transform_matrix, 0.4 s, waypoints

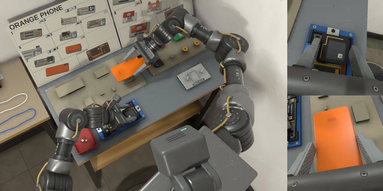R 559 -335 84, 17 74 -65, 97 -23 0, 76. L 421 -193 34, -17 -72 -67, -97 23 0, 54. Base. Camera 74 153 1217, 28 -34 -90, -70 -71 5
right matrix: 0.149 0.973 0.174 0.559 0.630 -0.230 0.742 -0.335 0.762 -0.001 -0.647 0.084; gripper: 0.076
left matrix: -0.157 -0.972 -0.174 0.421 -0.650 0.234 -0.723 -0.193 0.744 0.000 -0.668 0.034; gripper: 0.054
base: 0.000 0.000 0.000

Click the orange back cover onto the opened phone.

right matrix: 0.151 0.973 0.175 0.560 0.630 -0.231 0.742 -0.335 0.762 -0.002 -0.648 0.084; gripper: 0.066
left matrix: -0.159 -0.971 -0.177 0.421 -0.649 0.238 -0.722 -0.193 0.744 0.000 -0.669 0.025; gripper: 0.044
